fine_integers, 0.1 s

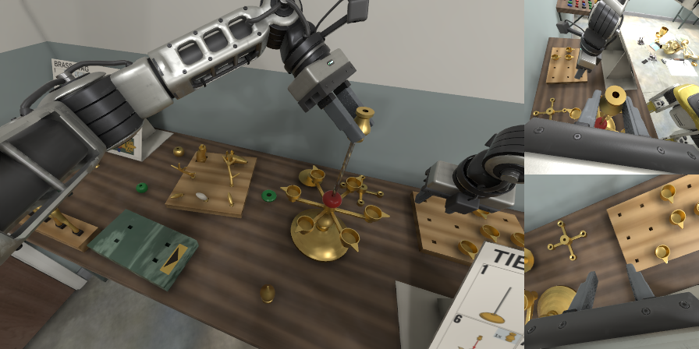R 457 -322 153, 35 -13 -93, -34 -94 0, 48. L 436 -103 337, -39 -70 -60, -87 49 0, 35. Base. Head 8 45. Camera 121 11 528, 70 10 -71, 14 -99 0
45686,-32205,15331,29735,-5255,5797,4781,43645,-10270,33659,11514,-19695,5755,3461,0,0,0,1394,7868

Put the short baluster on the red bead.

45678,-32202,15337,29737,-5255,5801,4781,43603,-10246,30635,11511,-19684,5785,2469,0,-3,-2,1402,7867
